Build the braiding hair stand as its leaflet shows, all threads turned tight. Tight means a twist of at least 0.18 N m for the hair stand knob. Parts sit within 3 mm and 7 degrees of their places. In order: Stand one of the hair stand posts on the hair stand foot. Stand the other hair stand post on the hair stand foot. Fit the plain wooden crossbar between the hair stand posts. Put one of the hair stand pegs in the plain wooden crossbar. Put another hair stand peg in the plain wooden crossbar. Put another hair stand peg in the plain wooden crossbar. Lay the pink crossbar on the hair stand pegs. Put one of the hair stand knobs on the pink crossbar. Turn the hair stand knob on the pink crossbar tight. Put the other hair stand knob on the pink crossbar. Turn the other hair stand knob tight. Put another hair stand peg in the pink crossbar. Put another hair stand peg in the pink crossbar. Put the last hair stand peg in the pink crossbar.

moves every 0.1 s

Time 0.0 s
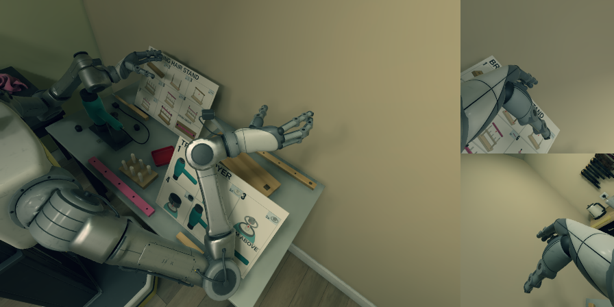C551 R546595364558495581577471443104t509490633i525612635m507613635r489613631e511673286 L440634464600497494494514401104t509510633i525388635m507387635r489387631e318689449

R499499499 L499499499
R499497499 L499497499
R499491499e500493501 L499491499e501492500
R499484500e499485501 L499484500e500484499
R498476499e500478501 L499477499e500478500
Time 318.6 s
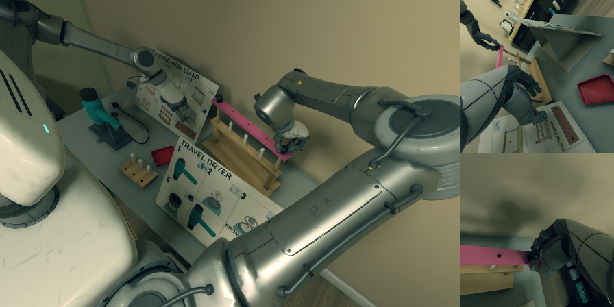C551 R562642374500600500596500529021t515529634i526567636m507566636r489543571e567547297 L467663427517595526424496565043t514479634i525420635m507420635r489457571e363583417

Rt500502500i500498500m500499500
Rt501509498i499495498m500498498r500500499
Rt502516496i499493497m499496497r500500497
R500500499500501500500t501513497i499494498
R500499498500508500500t501513497i499493498m500495498r500500497
R500499498500518500500t501512497r500500497
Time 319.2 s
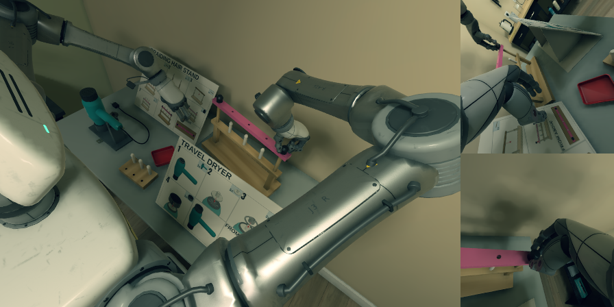C551 R562642374500600500598500521019t515531634i526567635m507566635r489543567e566548298 L467663427517595526424496565043t514479634i525420635m507420635r489457571e363583417

R500499499501529500500t501512497r500500497
R500499499500538500500t501512497i498492498r500500497
R499500499500546500500t501514496m499494498r500501497e484513533
R499500498500552500500t501516495i498491497m499493497r500501497
R499499498500555500500t501517495i498490497r500501497
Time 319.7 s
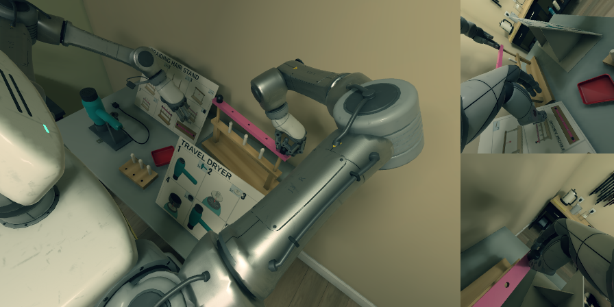C551 R561642374500600500585500447018t515531634i526566636m506565635r489544562e560552311 L467663427517595526424496565043t514479634i526420635m507420635r489457571e363583417

R500500498499556500500t501517495m500493498r500501498
R501500498500556500500t501517495
R500500498500555500500t501517495r500502499
R500500497500555500500t501517495
R500500498500556500500t501517495
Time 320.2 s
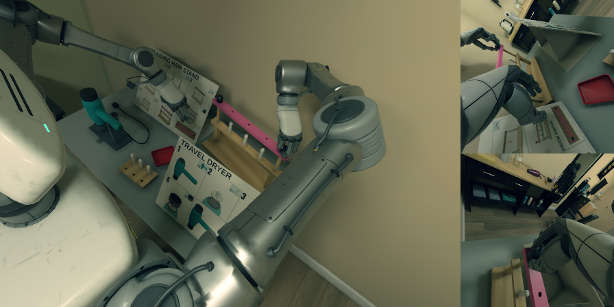C551 R561642374501600500503500400018t515531634i526566636m507565635r489547560e559567320 L467663427517595526424496565043t514479634i525420635m507420635r489457571e363583417

R500500498501556500500t501517495e510525498
R500500498501556501500t501517495
R500500498501555501500t501517495
R501500498501556501500t501517495
R501500498501556500500t501517495
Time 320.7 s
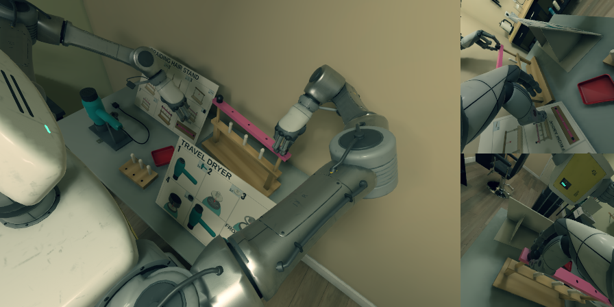C551 R561642374501600499418500443018t515531634i526566636m507565635r489547560e568575312 L467663427517595526424496565043t514479634i525420635m507420635r489457571e363583417

R501500498501556500500t501517495e526500458
R500500498502556501500t501517495
R500500498502554501500t501517495
R501499498502549501500t501517495e516489457
R501499498502541501500t500517495
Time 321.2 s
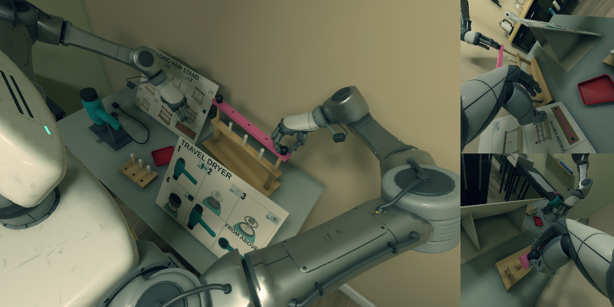C551 R561642374501600499405501531018t515531634i526566636m507565635r489547560e580572290 L467663426517595526424496565043t514479634i525420635m507420635r489457571e363583417

R500499499502531501500t500517495
R500499498501521501500t500517495
R500499498501511500500t500517495
Rt500517495
Rt500517495
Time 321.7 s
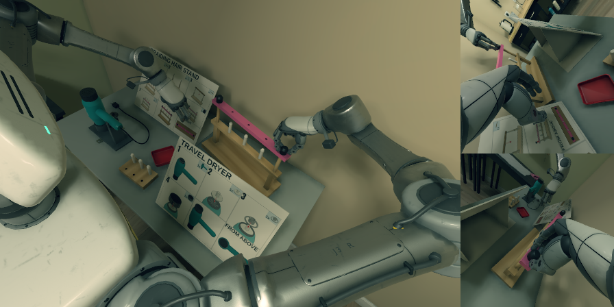C551 R561642374500600500416500555018t515531634i526566636m507565635r489547560e582568281 L467663427517595526424496565043t514479634i525420635m507420635r489457571e363583417

Rt500517495
Rt501521493i498488496m499492496
Rt502529489i497484494m499488494
R500499499500501500500t502530489
R500499499500506500500t502531488i497483493m500487494
R499499499500513500500t502530489
R499499498500521500500t502531489i497483494
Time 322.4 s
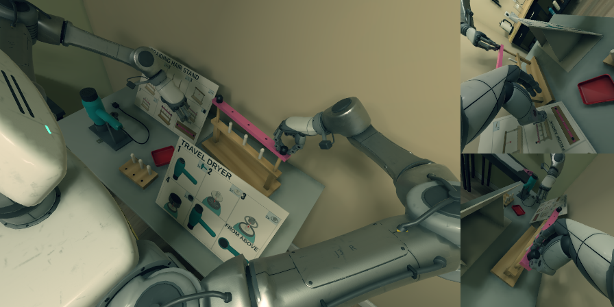C551 R561642375500600499427500568017t515532634i526565635m507564634r489547560e582566278 L467663427517595526424496565043t514479634i525420635m507420635r489457571e363583417

R500499498500526500500t502531488
R500499498501529500500t502531488m499488495
R500499499501529500500t502531488
R500499499501527500500t502531488
R499499499500525500500t502531488m499487494
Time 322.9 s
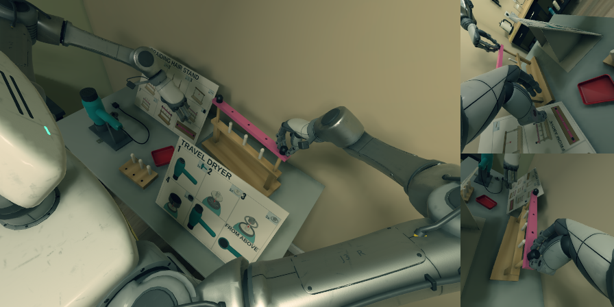C551 R561642374499600500467500594017t516532634i526565636m507564635r489547560e579554274 L467663426517595526424496565043t514479634i525420635m507420635r489457571e363583417

R499499499500521499500t502531488
R499499499500516499500t502531488
R499499499500513500500t502531488
R499499499500510500500t502531488
R499499500500506499500t502531488m500488495
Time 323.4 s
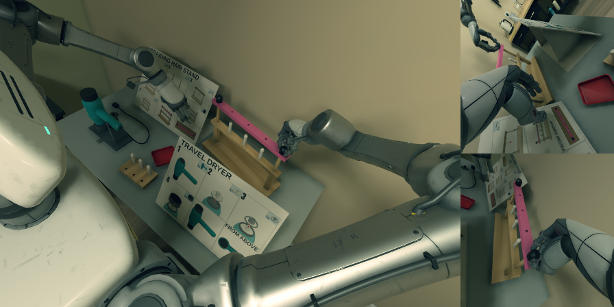C551 R562642374500600500486500599016t516532634i527565636m506564635r489547560e575546277 L467663427517595526424496565043t514479634i525420635m507420635r489457571e363583417

R499499500500503499500t502531488
Rt502531488
R499499499t502531488
Rt501522493i497488496m499492496
R499499499500500500500t500507498i499497499m500497499
R499499499500499500500t500499500i500501500m500501500
R499499499500496500500
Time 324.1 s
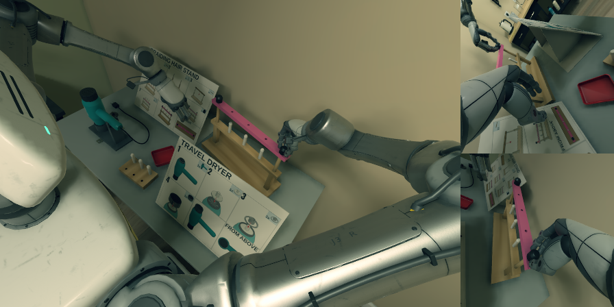C551 R561642374500600500486500599019t515530634i527566636m507564635r489547560e574545277 L467663427517595526424496565043t514479634i525420635m507420635r489457571e363583417

R499499499500493500500i500501500m500501500
R500499499500488500500t500501500i500501500m500501500
R500499499500483500500t500499500i500503500m500504500
R499499499501480500500t499495500i499508500m500510500r500498504
R500499498501480500500t499491499i499510500m500513500r500497507
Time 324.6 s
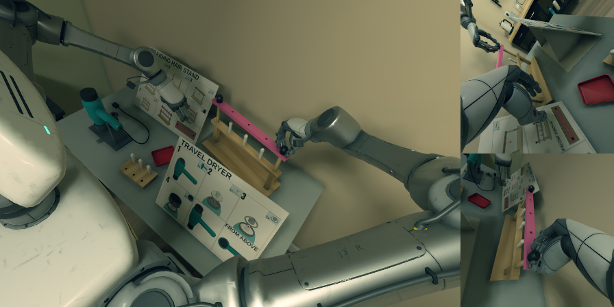C551 R561642375500600500463500593026t515527634i527570636m507570635r489546561e579555274 L467663427517595526424496565043t514479634i525420635m507420635r489457571e363583417

R500500498500484501500t499494499m500509500r500497507
R500500499500489501500t500499500m500503500r500499506
R499499499r500500504
Rr500500503
R499499498500500500500t500501500
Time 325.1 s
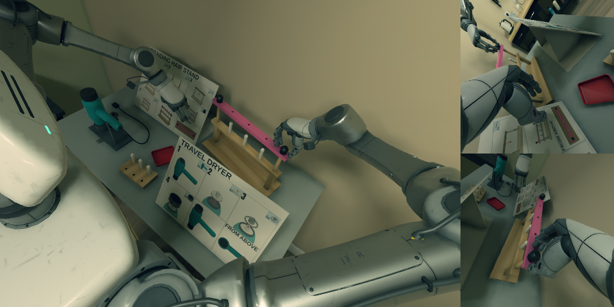C551 R561642375500600500448500585039t514523634i526578636m507578635r489544570e582560274 L467663427517595526424496565043t514479634i526420635m507420635r489457571e363583417

Rt500501500
Rt500503500i500496500m500498500
Rt501505500i500493500m500495500
Rt501505500
Rt501505500i499493499m500495500
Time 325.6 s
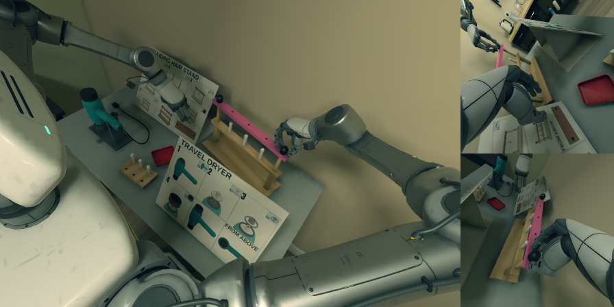C551 R561642374500600500448500585028t515528634i526571636m507573635r489543571e582561274 L467663427517595526424496565043t514479634i525420635m507420635r489457571e363583417

Rt501504500i499493499m500495500
Rt501504500i500494500m500495500
R500499499t500499500i500496500m500495500
Ri500501500m500495500
Rm500495500
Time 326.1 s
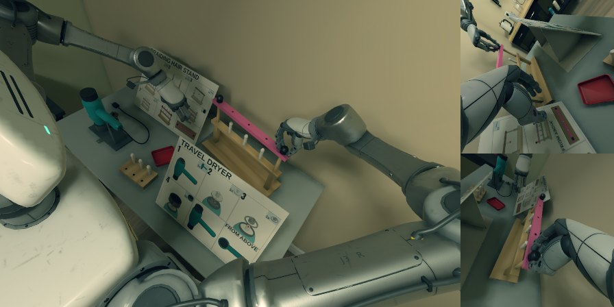C551 R561642375500600500448500585022t515528634i526567636m507567636r489543571e582561274 L467663427517595526424496565043t514479634i525420635m507420635r489457571e363583417

Rt501511498i499495499m500498499
Rt502522494i499489497m499494496r500500497
Rt502521494
Rt502521493i498489496m499492496r500500497
R499499499500502500500t502522493i497488496m500491496r500500497
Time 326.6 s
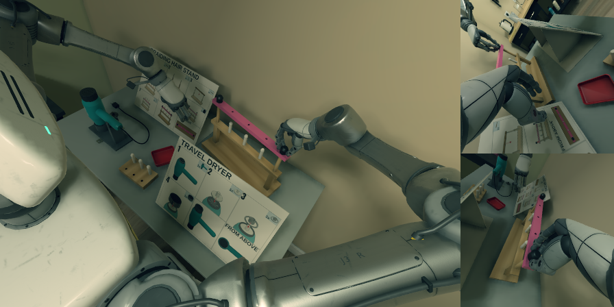C551 R561642374500600500448500585018t515532634i526565635m506566635r489543568e582561274 L467663427517595526424496565043t514479634i525420635m507420635r489457571e363583417

R499499499500504500500t502522493r500500497
R499498499500507500500t502523493i498487496r500500497
R500498499500509500500t502526491i498486495m499489495r500501497
R500499499500511500500t503529489i497485494m499488495r500501497
R499499499501511499500t503531488i496484494m499487494r500501497
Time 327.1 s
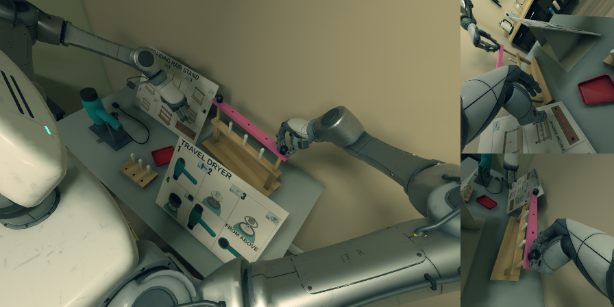C551 R561642375499600500461500592017t515532634i526565635m507566634r489544563e580557274 L467663427517595526424496565043t514479634i525420635m507420635r489457571e363583417

R499499499501510499500t503530488r500501498
R500498499500509500500t503530488r500501498
R500498499500509500500t503530488r500501499
R500498499500508500500t503530488r500501499
R500498498500507500500t503530488
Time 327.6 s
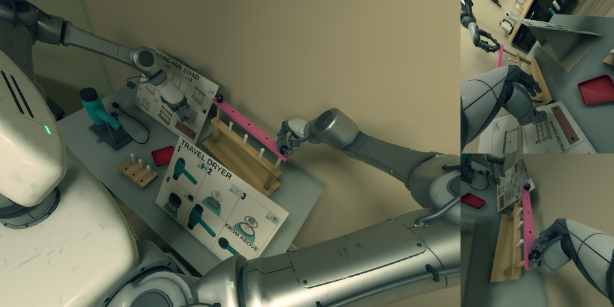C551 R561642375500600500474500597017t516532634i526564635m507566635r489546560e578551275 L467663427517595526424496565043t514479634i525420635m507420635r489457571e363583417

R500498498500506500500t503530488
R499498498500505500500t503530488
R499498499500504500500t502530489
R500499499500503500500t502530489
Rt502530488
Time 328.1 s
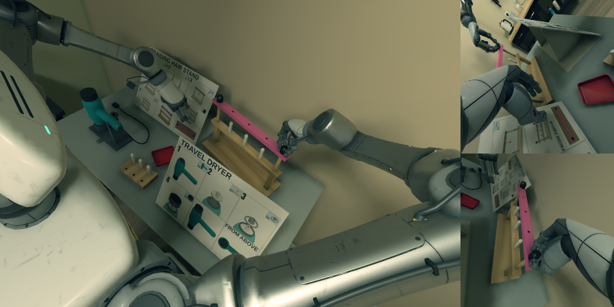C551 R561642375500600500480500598017t515532634i526564635m507566635r489546560e576549276 L467663427517595526424496565043t514479634i525420635m507420635r489457571e363583417

Rt502530488
Rt502530488
Rt501522493i498490496m499491496 L498499497t500498500i500502500m500502500
Rt500506499i499497499m500497499 L492501490499503501500t501495500i500505500m500505500
Rt500499500i500501500m501500500 L484504483499507502500
Rm500501500 L477508476499512504500t501496500i500505500m500505500
Ri500501500 L473510471499515505500t501497500m500504500
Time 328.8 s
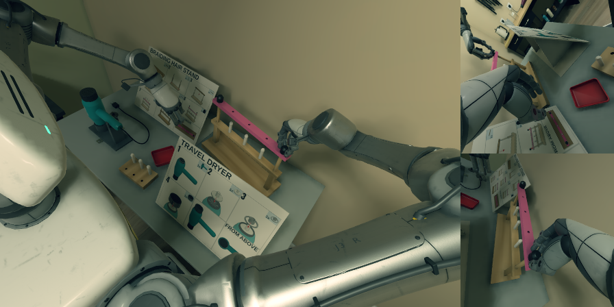C551 R561642375500600500480500598021t515529634i526565636m507568635r489546560e576548276 L461665420516596523430495571033t514474634i525425635m507425635r489457571e360583415

Rt500500499i500501500m500501500 L473512471500516506500t500499500i500501500m500501500
Rt500498500i500503500m500503500 L475512473500517506500t500493499i500504499m500503499r500500499
Rt499494500i500510500m500508500r500499504 L476513474499517506500t500499500i500501500m500501500r500500501
R500496498t499492500i499513500m500510500r500499506 L476513475499517506500t500497500i500502500m500502500r500500499
R499487498t499493500i500511500m500509500r500499506 L477513476499517506500t500493498i499504499m499504499r500500497
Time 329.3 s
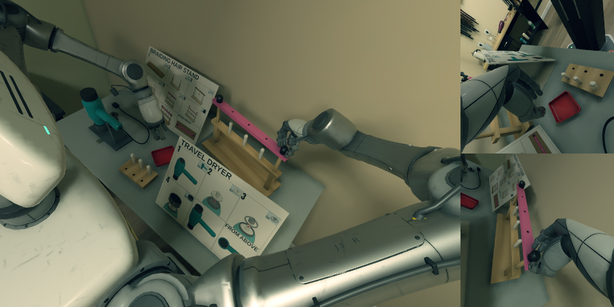C551 R561642375500600500481500598035t514524634i526575636m507575635r489545564e576548276 L448672407513597518455489589026t515470634i526428635m507428635r489457571e357583414

R499477498500500499500t499497500r500499506 L477513476498517506500t500501500i500499500m500499500r500500501
R500469497501500498500r500499505 L478514476496516507500r500500501
R500463494503499497500r500499504 L479515477494515507500r500500502
R500455487507499495500 L480516479493514508500e515510508
R500451477511498492500 L482517481492512508500
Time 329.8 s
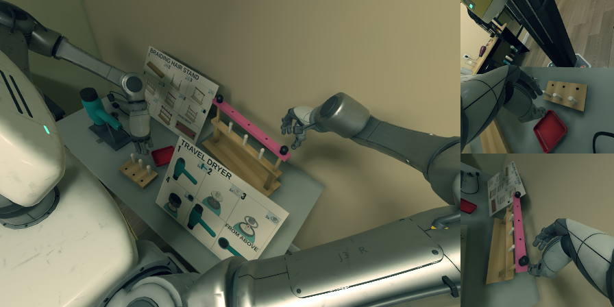C551 R561625373504600505480496598043t514521634i526580636m507580635r489544571e572539268 L437680395506600508483494598027t515471634i525428635m507427635r489457571e359587415

R501452466513498490500 L487516485493509506500
R501458457513498490500 L491514489496506504500
R502464451509498492500e493501434 L495508494498504502500
R503471447505497494500e497515433 L499503497
R505477445500497496500e500528436 L501500499500500501500
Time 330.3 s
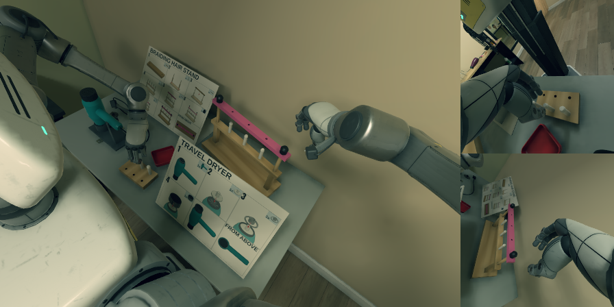C551 R563605352518595525474480594043t514521634i526580636m507580635r489544571e568535234 L433686390501600500493500600028t515471634i525427635m507427635r489457571e363591418

R506482444497498498500e500536440
R506486443495499499500e498541445
R505488442494499499500e494541449
R505491441494499498500
R505493441493498498500
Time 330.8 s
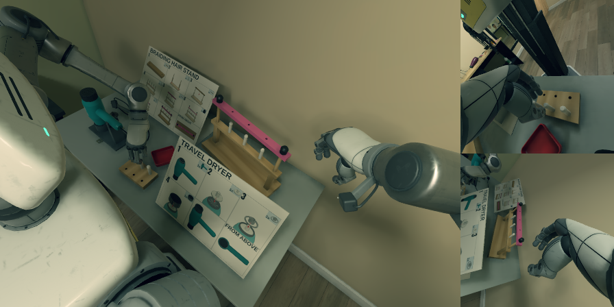C551 R567598323522595521471486595043t514521634i526580636m507580635r489544571e566556204 L433686390500600500493500600028t515471634i525427635m507427635r489457571e363592418

R505495441492499499500
R505497442491499500500
R505499442491500500500
R505500442492500499500
R504502444494500499500
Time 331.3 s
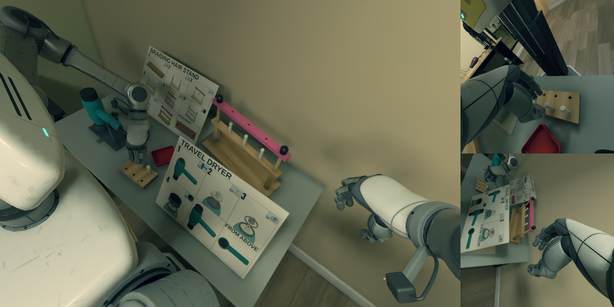C551 R571596293524597511469497595043t514521634i526580636m507580635r489544571e557575186 L433686390500600500493500600028t515471634i525427635m507427635r489457571e363592418

R503503449495499499500e482533480
R502503460
R502502473498500499500
R501501486
hold
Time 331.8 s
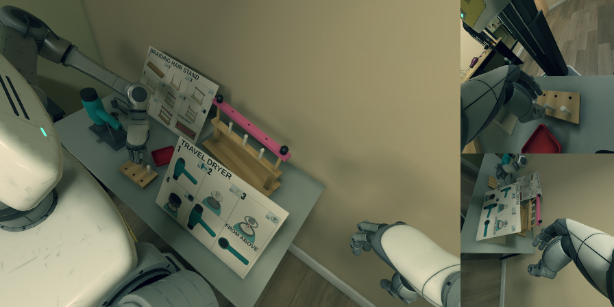C551 R573598275526596508468500595043t514521634i526580636m507580635r489544571e549588178 L433686390500600500493500600028t515471634i525427635m507427635r489457571e363591418

hold
hold
hold
hold
L498500500
hold
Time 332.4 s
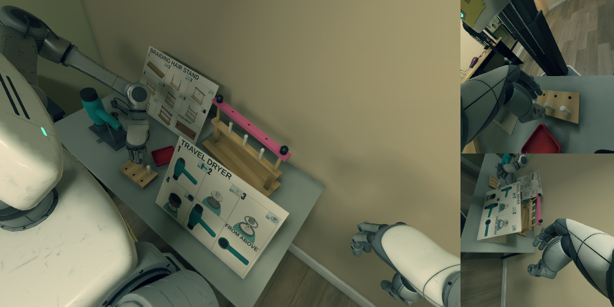C551 R573598275525596507469501595043t514521634i526580636m507580635r489544571e550588178 L433686390500600500493500600028t515471634i525427635m507427635r489457571e363591418

hold
hold
L499509499
L498519499
L498521500
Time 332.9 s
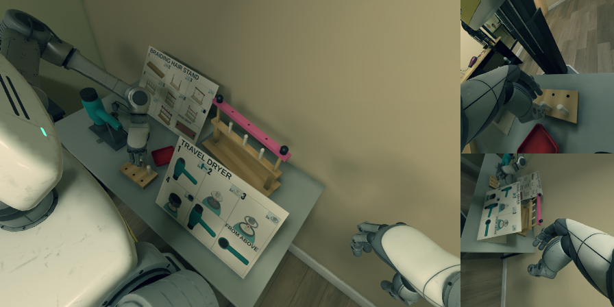C551 R573598275525596507469501595043t514521634i526580636m507580635r489544571e550588178 L432691390500600500493500600028t515471634i525427635m507427635r489457571e364594418

L499518500
L499515499
L499514499
L499508499
hold
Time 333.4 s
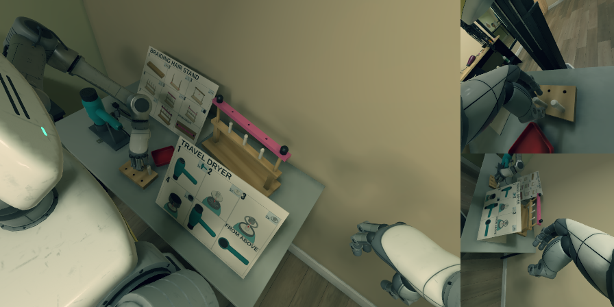C551 R573598275525596507469501595043t514521634i526580636m507580635r489544571e550588178 L432697390500600500493500600028t515471634i525427635m507427635r489457571e366598419

hold
Lt500499500i500501500m500501500
Lt501496500i500504500m500504500
hold
Li500504500m500504500
Lt500497500i500504500m500504500
